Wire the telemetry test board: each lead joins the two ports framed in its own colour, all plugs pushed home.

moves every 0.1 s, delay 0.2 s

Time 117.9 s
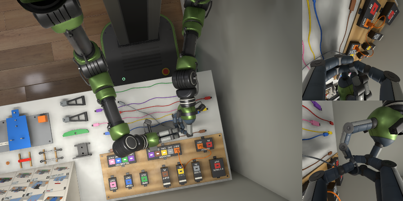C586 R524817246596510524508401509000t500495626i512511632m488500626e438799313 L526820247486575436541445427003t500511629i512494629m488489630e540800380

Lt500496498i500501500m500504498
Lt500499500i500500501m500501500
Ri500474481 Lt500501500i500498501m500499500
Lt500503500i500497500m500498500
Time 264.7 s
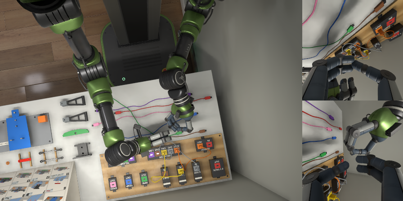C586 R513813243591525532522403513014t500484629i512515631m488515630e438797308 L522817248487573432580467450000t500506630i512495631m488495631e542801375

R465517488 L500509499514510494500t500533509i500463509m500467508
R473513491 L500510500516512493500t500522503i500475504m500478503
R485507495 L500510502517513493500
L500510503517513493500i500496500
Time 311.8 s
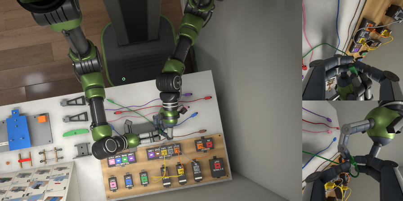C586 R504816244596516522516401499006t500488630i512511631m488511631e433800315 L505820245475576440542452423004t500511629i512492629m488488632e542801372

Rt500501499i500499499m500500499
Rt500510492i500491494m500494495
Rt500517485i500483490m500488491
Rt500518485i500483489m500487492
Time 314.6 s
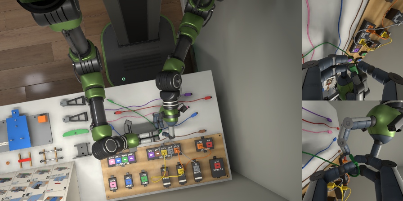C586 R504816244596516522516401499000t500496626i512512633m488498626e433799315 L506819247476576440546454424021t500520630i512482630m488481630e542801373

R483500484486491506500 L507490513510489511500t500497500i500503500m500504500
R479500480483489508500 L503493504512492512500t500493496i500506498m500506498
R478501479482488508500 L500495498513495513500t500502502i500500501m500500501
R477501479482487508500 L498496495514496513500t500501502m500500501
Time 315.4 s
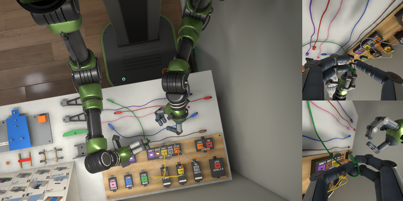C586 R492817233586538535526410536000t500496626i512512633m488498626e434796304 L509814252465582455568489428014t500516630i512485630m488485631e540802368

R478500479481487508500 L498497495513496513500
R477501480482487508500 L499497494513496513500
R478501479481487508500 L499497494514497514500
R478501480481488508500 L499497494514497514500
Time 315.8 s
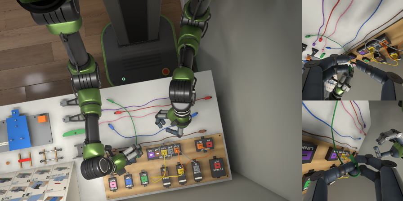C586 R484818225576554536527423558000t500496626i512512633m488498626e434794299 L508813250453581465571511431014t500516630i512485630m488485631e537803359

R478501480481488508500 L498497494513497514500
R478500480482488508500 L498497495513496513500
R479502481483488508500 L498497495513496513500
R482507485485490507500 L499497495513496514500
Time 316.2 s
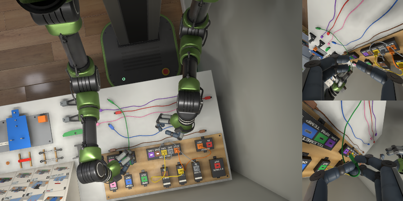C586 R477819219567566534523438575000t500496626i512512633m488498626e433792296 L507812248443578475570531436014t500516630i512485630m488485631e536802350

R487515489488493505500 L499498494513497514500
R492523494493496503500 L499498494513497514500
R497529498 L498498494513497513500
R499529501 L498498495513496513500
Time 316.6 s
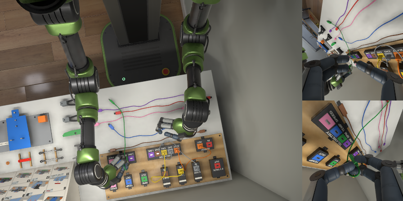C586 R470822212557578528517456588000t500496626i512512633m488498626e433792295 L506812246430570484565554447014t500516630i512485630m488485631e536801343

R500526502 L498498495513496514500
R500517503 L498498495513496514500
R499509505 L499498495513496514500
R497503508 L499498495513497513500
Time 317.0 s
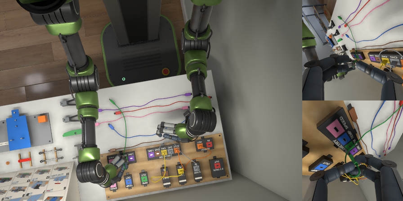C586 R470832212556578528517457589000t500496626i512512633m488498626e432793297 L505811244420559491557571459014t500516630i512485630m488485631e537800336

R496500510 L499498495513497514500
R497498509 L498497495513497514500
R498497505 L498498495513496514500
L498498495513496513500
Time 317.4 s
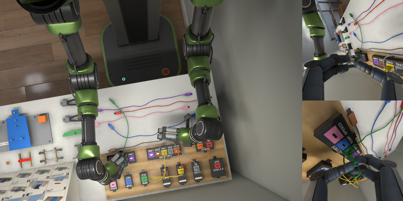C586 R469834214556578528517457589000t500496626i512512633m488498626e432794299 L505810242412547496546585473014t500516630i512485630m488485631e539798331

R500498500 L498499496513496513500
L498499496512497512500
L498498497509497510500
L499498498506498507500
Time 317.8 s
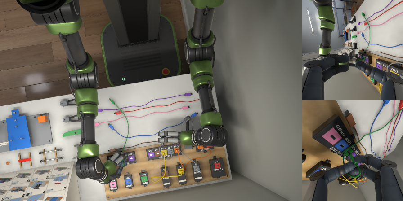C586 R469833215556578528517457589000t500496626i512512633m488498626e432794300 L504809240405532498532594489014t500516630i512485630m488485631e540797327

hold
L500499501501500501500
hold
hold
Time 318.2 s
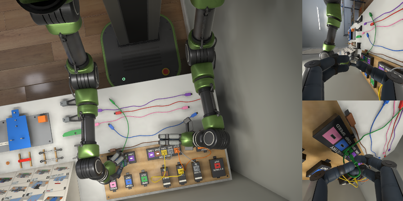C586 R469833215556578528517457589000t500496626i512512633m488498626e432794300 L503809239403525498525597496014t500516630i512485630m488485631e541796325

R498501501500496499500
R497503501501492498500
R497504501501491498500
R499504501501492498500
R502504501
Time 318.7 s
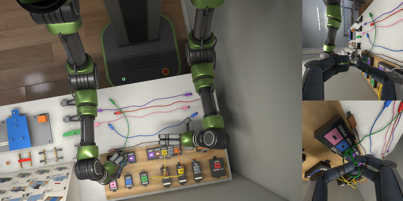C586 R468834215555577531512456589000t500496626i512512633m488498626e432794299 L503809239403525498525597496014t500516630i512485630m488485631e541796325

R504505501
hold
R502502501
hold
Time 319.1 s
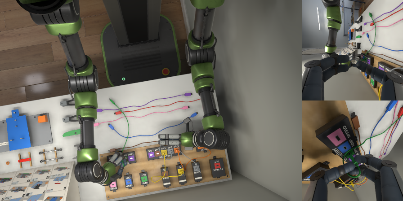C586 R469836215555576535506455589000t500496626i512512633m488498626e432793297 L503809239403525498525597496014t500516630i512485630m488485631e541796325

hold
R502501501
hold
R502501502
R502501502
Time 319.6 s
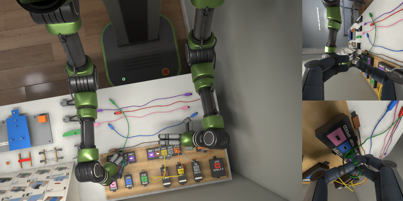C586 R469836215554576534506455589000t500496626i512512633m488498626e432793297 L503809239403525498525597496014t500516630i512485630m488485631e541796325

hold
hold
hold
R500503502500499500500
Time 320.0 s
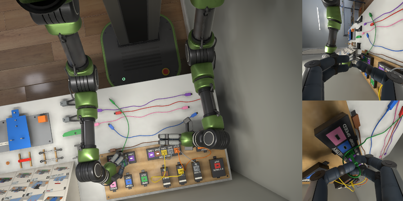C586 R469836215554577534506455589000t500496626i512512633m488498626e432793297 L503809239403525498525597496014t500516630i512485630m488485631e541796325

R500505502500498500500
R500508502500496500500
R501512502500495500500
R501514502501496500500 L500500500
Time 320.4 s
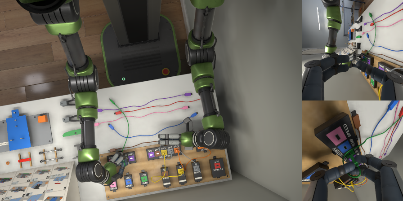C586 R469836215554577535505456589000t500497626i512513633m488498625e432793297 L503809239403525498525597496014t500516630i512485630m488485631e541796325

R501515503
R501514503501499500500t500517485
R501511504
hold
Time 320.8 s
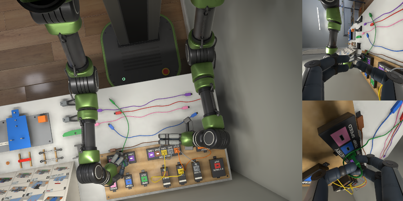C586 R469838214552577537501455590000t500500623i512515633m488497624e432792295 L503809239403525498525597496014t500516630i512485630m488485631e541796325

hold
hold
hold
R499508504t500516488i500473483m500491495
R499507504t500509494i500477486m500497499
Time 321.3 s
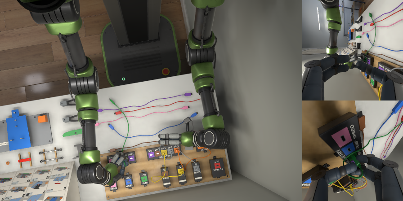C586 R470839214552577538501455589000t500500622i512515633m488497624e432792295 L503809239403525498525597496014t500516630i512485630m488485631e541796325

R499505503500501500500t500496502i500489493m500508504
R500504503500502500500t500486506i500498497m500516506
R500503503t500486507i500499498m500517507
R500502502t500487506i500499498m500519508
R500501503500501499500t500490505i500497498m500518508
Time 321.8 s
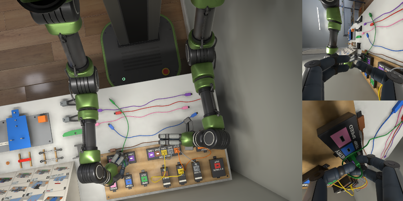C586 R470839214552577537503455589000t500495625i512516632m488500624e432792295 L503809239403525498525597496014t500516630i512485630m488485631e541796325

Rt500493503i500496498m500514506
R499498502t500493503i500496498m500505502
R498494503m500497499
R496489504t500494502m500494497
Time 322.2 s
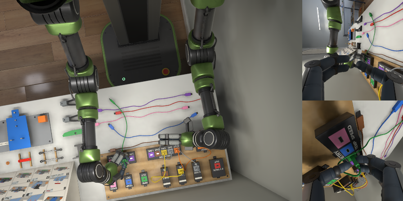C586 R470839215553577536503456590014t500486629i512515631m488520633e432793296 L503809239403525498525597496014t500516630i512485630m488485631e541796325

R493479506t500496502m500495498
R490470508m500497499
R488461512t500502500i500501501
R487457517t500504498
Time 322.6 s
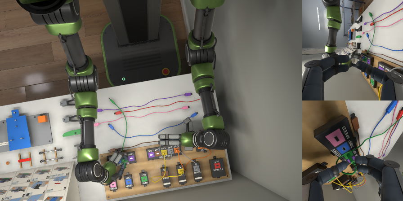C586 R468834216553577536503456590017t500480631i512513630m488515631e432793297 L503809239403525498525597496014t500516630i512485630m488485631e541796325

R488459527t500505498
R490465534
R494478529
R497489517
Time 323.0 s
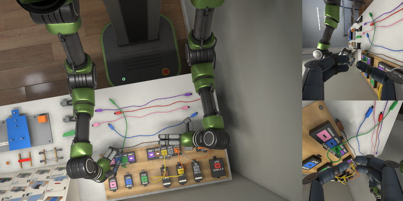C586 R464822221553577536504456590014t500483630i512513630m488514631e430794300 L503809239403525498525597496014t500516630i512485630m488485631e541796325

hold
hold
hold
R498501510499502503500t500495500i500505500m500504500
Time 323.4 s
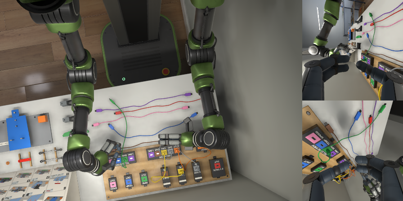C586 R463817228553577536503456590012t500485630i512514630m488514631e430796305 L503809239403525498525597496014t500516630i512485630m488485631e541796325

R496503521498505507500
R494506536497509512500t500496500m500504500
R492509546496512515500
R491510553495514517500
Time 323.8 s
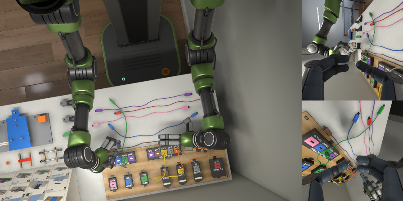C586 R462818231551579533508457590019t500481630i512517630m488517631e430797307 L503809239403525498525597496014t500516630i512485630m488485631e541796325

R491511555494515518500
R490511555494515518500
R490511554495514518500
R490511554495514518500
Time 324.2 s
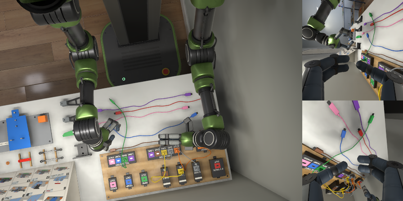C586 R458821248539590520531467589021t500480630i512518631m488518631e430802327 L503809239403525498525597496014t500516630i512485630m488485631e541796325

R491512554495514518500
R492517550495515518500
R493522544495514517500
R494529535495513516500
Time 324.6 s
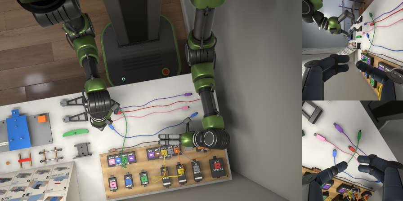C586 R455826266521597509551481584021t500480630i512518631m488518631e425802348 L503809239403525498525597496014t500516630i512485630m488485631e541796325

R495532527495511515500
R496526517497509511500
R498517510
R499507505500503503500
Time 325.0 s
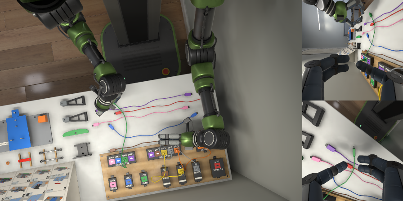C586 R452835277504600501565497576021t500480630i512518631m488518631e415799359 L503809239403525498525597496014t500516630i512485630m488485631e541796325

R500502503500501501500
hold
R500500501
hold
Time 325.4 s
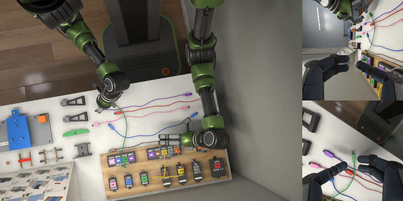C586 R452838279500600500568500573021t500480630i512518631m488518631e412799359 L503809239403525498525597496014t500516630i512485630m488485631e541796325

hold
R501509501
R501517502
R501522502500501500500
R501521502
R501518501
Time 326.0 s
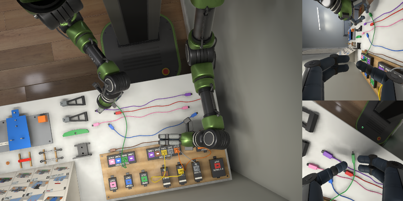C586 R452841279500600500568500573021t500480630i512518631m488518631e412799359 L503809239403525498525597496014t500516630i512485630m488485631e541796325

R501514501
R500508501
hold
hold
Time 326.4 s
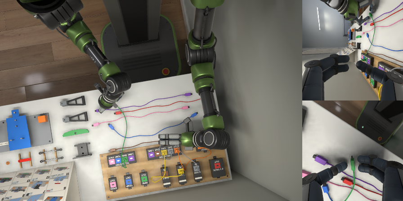C586 R452847279500600500569500572021t500480630i512518631m488518631e411799360 L503809239403525498525597496014t500516630i512485630m488485631e541796325

R500502501t500503501i500496500m500496500
Rt500504501i500495500m500495500
Rm500495500
Rt500504501i500495500m500495500
Rt500504501i500495500m500495500
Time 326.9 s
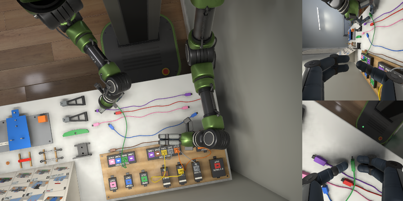C586 R452848279500600500569500572016t500483629i512516631m488516631e411799360 L503809239403525498525597496014t500516630i512485630m488485631e541796325

Rt500504501i500495500m500495500
Rt500504501i500495500m500495500
Rt500499501i500499500m500499500
Rt500501499i500499498m500498498
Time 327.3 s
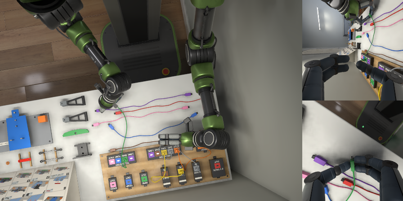C586 R452848279500600500569500572006t500488629i512511631m488511631e411799360 L503809239403525498525597496014t500516630i512485630m488485631e541796325

Rt500503497i500497497m500497497
Rt500504498
hold
hold
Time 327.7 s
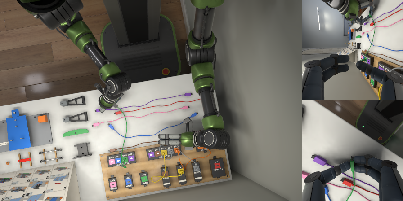C586 R452848279500600500569500573005t500488628i512510630m488510630e411799360 L503809239403525498525597496014t500516630i512485630m488485631e541796325

R500499501
R500496501
R500488501
R501479499498500499500
R505468494494498498500
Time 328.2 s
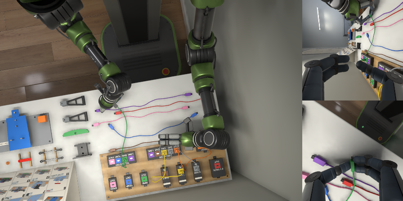C586 R452848279500600500569500572004t500489628i512510630m488510630e411799360 L503809239403525498525597496014t500516630i512485630m488485631e541796325

R510460488490497496500
R515456482485495493500
R518456477482494492500
R522462471480494491500
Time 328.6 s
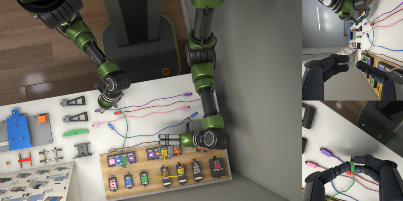C586 R454839277502600495568502574004t500489628i512510630m488510630e411799359 L503809239403525498525597496014t500516630i512485630m488485631e541796325

R525470466479494491500
R528478461479494491500
R531484459479493491500 L499500501
R532487458479493491500 L494501501
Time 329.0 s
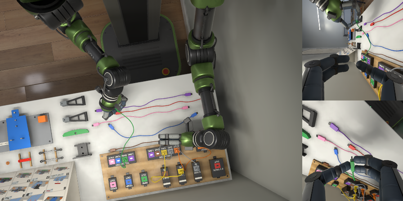C586 R461826267513596474563512576004t500489628i512510630m488510630e411799358 L503809239403525498525597496014t500516630i512485630m488485631e541796325

R532488458479493490500 L486503501t500503500i500497500m500497500
R530489459480494491500 L473507502
R527490463482494492500 L463510502
R520493473486496494500 L466509502
